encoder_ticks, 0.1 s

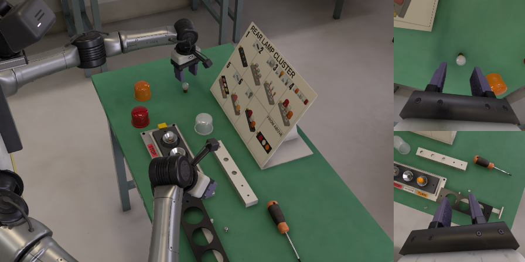R joints 60 57 -46 127 -118 84 32, 509 -246 1036, 58 22 -78, 43 -90 8, 36. L joints 79 25 -70 36 -108 91 -67, 715 340 906, 0 0 -100, -97 -24 0, 51. Torso joints 278. Base. Camera 169 -932 1979, 30 65 -70, 91 -41 1
2726,2694,1525,3488,706,3004,2407,36,2950,2329,1255,2459,815,3085,1288,51,278,0,0,2048

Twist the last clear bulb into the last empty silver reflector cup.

2679,2787,1583,3508,706,2937,2456,36,2949,2329,1255,2458,813,3081,1288,51,278,0,0,2048
